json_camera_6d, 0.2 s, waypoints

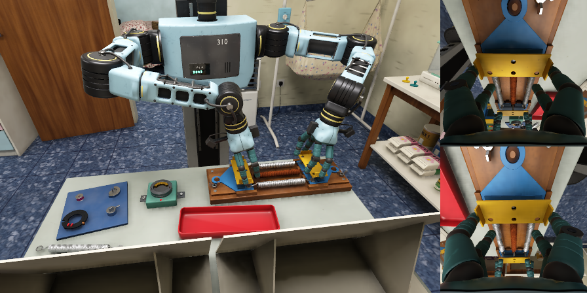R 80 55 766, 26 78 57, -12 -56 82, 106, tips 19 -60 132, 19 62 131, -19 41 135, -19 -41 135. L 263 41 784, -25 82 52, 12 56 -82, 106, tips 19 60 131, 19 -62 131, -19 -42 135, -19 42 135. Base. Camera 535, -1 -83 -56
{"right": {"position": [0.080, 0.055, 0.766], "rotation": [-0.957, 0.286, 0.055, -0.121, -0.562, 0.819], "gripper": 0.106, "thumb": [0.019, -0.060, 0.132], "index": [0.019, 0.062, 0.131], "middle": [-0.019, 0.041, 0.135], "ring": [-0.019, -0.041, 0.135]}, "left": {"position": [0.263, 0.041, 0.784], "rotation": [0.959, 0.143, 0.243, 0.125, 0.560, -0.819], "gripper": 0.106, "thumb": [0.019, 0.060, 0.131], "index": [0.019, -0.062, 0.131], "middle": [-0.019, -0.042, 0.135], "ring": [-0.019, 0.042, 0.135]}, "base": [0.000, 0.000, 0.000]}

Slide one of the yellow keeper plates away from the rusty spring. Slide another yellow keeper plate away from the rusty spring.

{"right": {"position": [0.080, 0.052, 0.764], "rotation": [-0.957, 0.285, 0.054, -0.121, -0.562, 0.818], "gripper": 0.091, "thumb": [0.019, -0.048, 0.134], "index": [0.019, 0.042, 0.135], "middle": [-0.019, 0.041, 0.135], "ring": [-0.019, -0.041, 0.135]}, "left": {"position": [0.263, 0.038, 0.782], "rotation": [0.960, 0.142, 0.242, 0.124, 0.560, -0.819], "gripper": 0.091, "thumb": [0.019, 0.048, 0.134], "index": [0.019, -0.042, 0.135], "middle": [-0.019, -0.041, 0.135], "ring": [-0.019, 0.042, 0.135]}, "base": [0.000, 0.000, 0.000]}
